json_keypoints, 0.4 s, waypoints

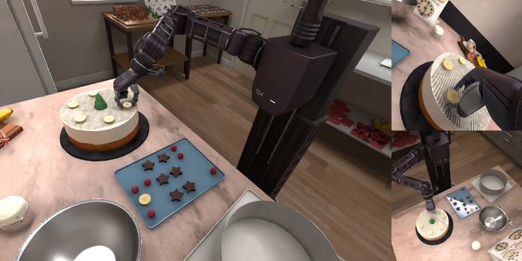R 546 -220 113, 3 0 -100, 100 -8 3, 17, tips 13 18 104, 13 58 105, 6 36 59, -8 34 53, -18 34 48. Base. Camera 705 366 527, -47 -59 -66, -83 54 11
{"arm": {"points": [542.3, -219.3, 232.8, 528.1, -218.2, 112.2, 564.5, -221.2, 113.5], "thumb": [12.8, 18.2, 104.0], "index": [13.0, 58.2, 105.2], "middle": [5.5, 36.4, 59.4], "ring": [-7.9, 33.9, 52.9], "little": [-18.1, 33.6, 47.8]}, "base": [0.0, 0.0, 0.000]}

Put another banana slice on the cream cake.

{"arm": {"points": [541.9, -219.4, 231.4, 523.7, -218.0, 110.7, 568.2, -221.7, 112.2], "thumb": [12.7, 12.9, 104.0], "index": [12.9, 64.9, 105.5], "middle": [5.5, 36.4, 59.3], "ring": [-7.9, 33.9, 52.7], "little": [-18.0, 33.6, 47.7]}, "base": [-0.1, 0.0, 0.000]}
